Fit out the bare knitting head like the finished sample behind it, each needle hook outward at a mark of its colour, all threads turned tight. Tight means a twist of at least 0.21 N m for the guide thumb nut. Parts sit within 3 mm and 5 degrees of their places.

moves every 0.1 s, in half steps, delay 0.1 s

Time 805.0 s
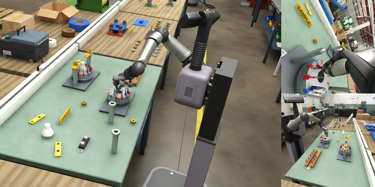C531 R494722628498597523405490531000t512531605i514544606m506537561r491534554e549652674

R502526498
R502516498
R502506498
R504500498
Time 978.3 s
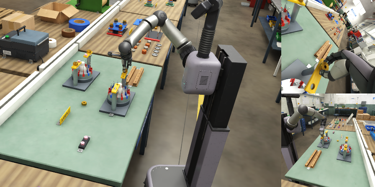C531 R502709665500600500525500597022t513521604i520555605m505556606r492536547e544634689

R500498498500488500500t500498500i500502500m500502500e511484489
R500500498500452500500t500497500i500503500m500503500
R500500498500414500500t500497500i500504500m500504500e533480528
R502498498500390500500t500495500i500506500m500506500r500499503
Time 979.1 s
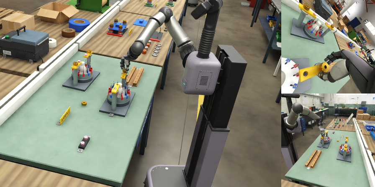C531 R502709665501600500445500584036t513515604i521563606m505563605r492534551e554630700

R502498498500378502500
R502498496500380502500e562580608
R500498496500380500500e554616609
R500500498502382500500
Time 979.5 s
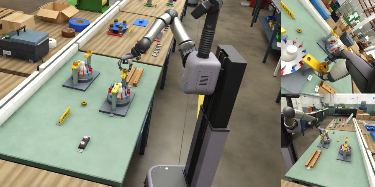C531 R502709665500600499402501521036t513515604i520564606m505563605r492534555e565639720

R500500500502386502500e535598560
R500500498500388502500e520580538
R500498498500390500500
R498500500500388500500
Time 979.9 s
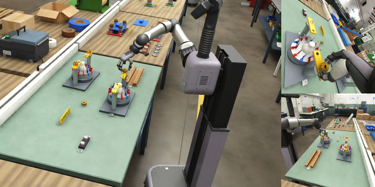C531 R502709665501600500413501451036t513515604i520564606m505563605r492534555e572658732

R498498500500386502500
R500498498500382502500
R500498496500380502500
R500498496498378500500
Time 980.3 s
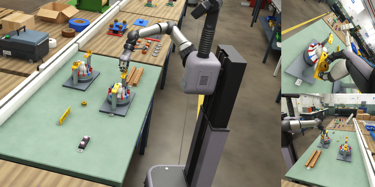C531 R502709666501600501466501406036t513515604i520564606m505563605r492534555e567660731

R501498494498376500500
R501498494498376500500
R500498496498378500500
R502498498500378500500
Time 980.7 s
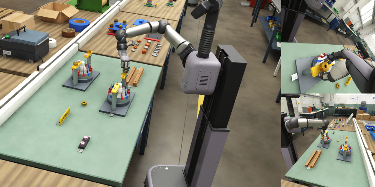C531 R502709665500600500542500409036t513515604i520564606m505563605r492534555e553656721

R502500498500378500500e437500431
R502500498500378500500
R502500498500378500500
R502498498500402500500
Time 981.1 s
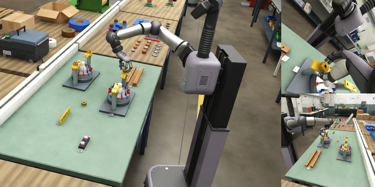C531 R502709665500600500593500464036t513515604i520564606m505563605r492534555e541656708

R502498496500444500500
R502498498
R502498500
hold
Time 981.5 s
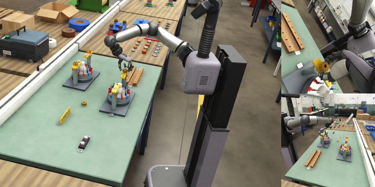C531 R502709665500600500600500508036t513515604i520564606m505563605r492534555e537655702

hold
Rt500505500i500494500m500495500
hold
Ri500494499
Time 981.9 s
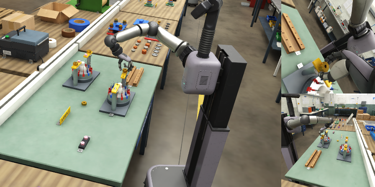C531 R502709665500600500600500507031t513517604i520561606m505561605r492534555e537655702

R502498498500502500500t500504500i500496499m500495500
R502498498500510500500t500504500i500499500m500495500
R500498498500524500500t500504499i500497499m500498499
R500498498502558500500t501514496i499492498m500495497r500500498
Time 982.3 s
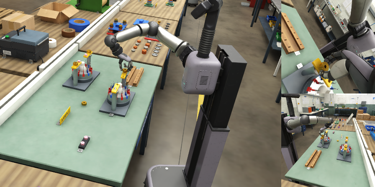C531 R502709665500600500600500504026t513520605i520559606m505558606r492534555e538655703

R500500498502592500500t502519494i499489497m500491496
R502498498500614500500r500500497e541510563
R502498498500620500500t503519494i498488497m499490497
R502498498500622500500t503518495i498489497r500500498
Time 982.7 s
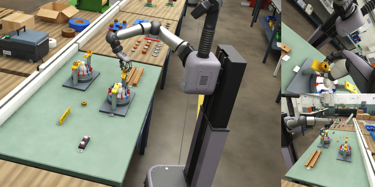C531 R502709665500600500586500449023t512522604i521557605m506558605r492534553e542655709

R502498498500622500500r500500498
R500498498500622500500t503519494r500500498
R500498498500620500500t504522492i498487496m500490496r500500498
R500498498500620500500t504525491i498486496m500488496r500500498e580520557
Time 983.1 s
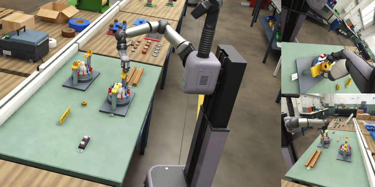C531 R502709665500600501526501403023t512522604i520557605m505557605r492534550e554657722

R500498498498620502500t504526490i498485495m500488495r500501498
R500498498498618502500r500501498
R500498496498614502500
R500498496500612500500
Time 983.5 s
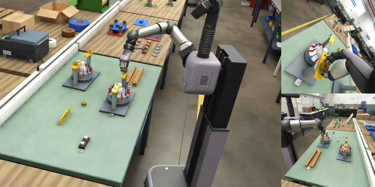C531 R502709665500600501453501412022t512522604i521557605m505557605r492535548e568660731

R500498496500612500500r500501499e514490502
R498498498500614500500e491492493
R498498498498618500500
R498498498500622502500
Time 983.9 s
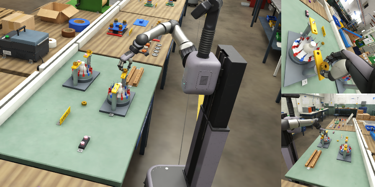C531 R502709665501600501407501463022t512522604i521557605m505557605r492536547e571658732

R498498498500624502500e441420433
R498498498500624502500
R498498498500622502500t506526490
R498498498500622502500
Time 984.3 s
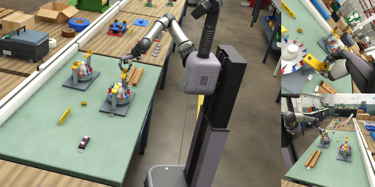C531 R502709665501600500408501539022t512522604i521556605m505557605r492536547e562645722

R498498498500622500500
R498498498500624500500
R498498498500624500500e447488418
R500498498500622500500
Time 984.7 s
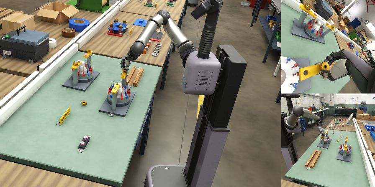C531 R502709665500600500461500592022t513522604i521556605m505556605r492536547e551636703

R500498500500622500500e471480414
R500498498500596500500e489474422
R500498498500556502500
hold
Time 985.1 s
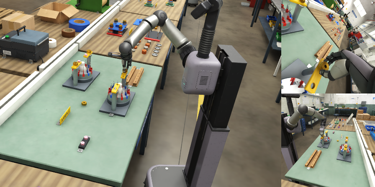C531 R502709665500600501527499596022t513522604i521557605m505557605r492536547e545633689

R500498500
Rt504518494i497489497m500493497
Rt504519494m500492497
Rt502509498i499495499m500496499
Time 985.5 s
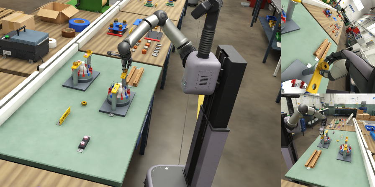C531 R502709665500600500531500595023t513522604i520557605m505557605r492536547e545632687

Rt500501500i501500500m500499500e503492490
R500498498500498500500t500499500i501501500m500501500
R500498498500494500500t500498500i501503500m500503500e506486483
R500498498500468500500t500497500i500504500m500504500
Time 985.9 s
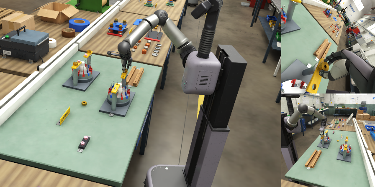C531 R502709665500600500531500595026t513520604i521558605m505558605r492536547e545631686

R500498498500428500500t500495500i500505500m500505500r500499502
R502498500500394500500t500496500i499503500m500505500r500499504e538480540
R504498500500380500500t500498500m500502500r500500505e543494569
R502498498500376500500r500499505e547504586
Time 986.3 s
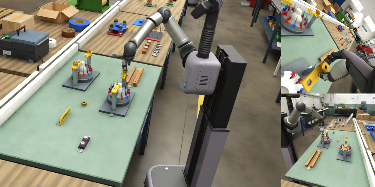C531 R502709665500600499484501599035t513515604i521563605m505564605r492535550e550628688

R500498498500376500500r500499504
R500498496500374500500r500499503e557524603
R502500496500376500500m501500500
R502500496500376502500r500500501e561564616
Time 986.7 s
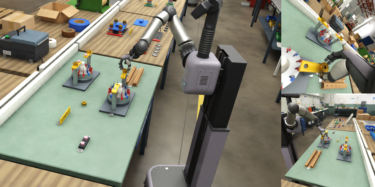C531 R502709665501600499418501558035t513515604i520563605m505563605r492534554e559629704

R502500496500376502500r500500501e556610625
R500498498502378502500e545640616
R500498500502382502500
R500500502502386500500
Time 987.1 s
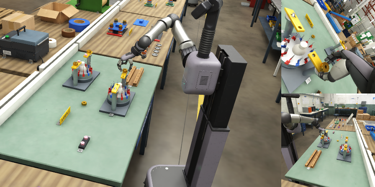C531 R502709665501600500401501484035t513515604i520563605m506563605r492534555e569646726

R500498498500388500500
R500498498500388502500
R498498498500388502500
R498500500500386502500
